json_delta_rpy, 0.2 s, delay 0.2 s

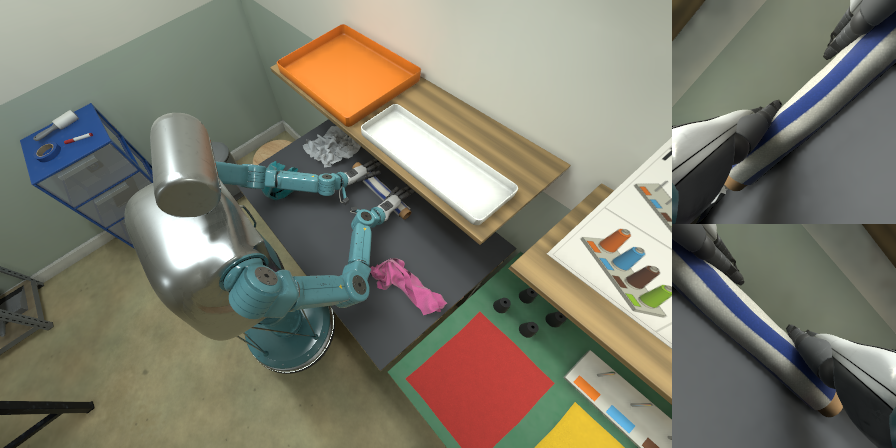R 641 -96 -11, 47 0 -88, 88 0 47, 29, tips 55 104 74, 27 143 97, 4 153 102. L 642 93 -13, 47 0 -88, -88 0 -47, 29, tips 55 -104 74, 27 -144 97, 4 -153 102. Base. Camera 151 -579 1073, 21 47 -86, 79 -59 -13

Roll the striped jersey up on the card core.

{"right": {"position": {"x": 8.9, "y": -0.3, "z": 0.2}, "grip": 0.32}, "left": {"position": {"x": 9.2, "y": -0.3, "z": -0.5}, "grip": 0.31, "thumb": {"thumb_x": 0.8, "thumb_y": 0.9, "thumb_z": 1.1}}}
